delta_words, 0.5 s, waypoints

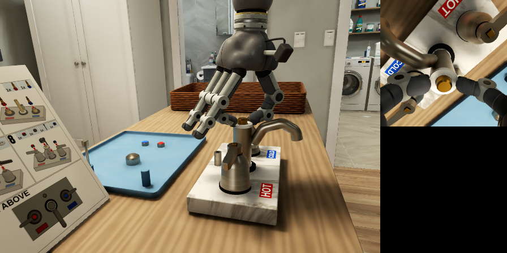R 99 148 513, -7 100 -2, -92 -7 -38, 31, tips 0 -28 157, 30 110 169, 0 26 160, -30 106 171. Base. Camera 1117, -1 28 96, 100 5 0

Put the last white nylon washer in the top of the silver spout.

R right 0 tipaway 0 open 3t500498500i500501500m500502500r500501500 B499500500
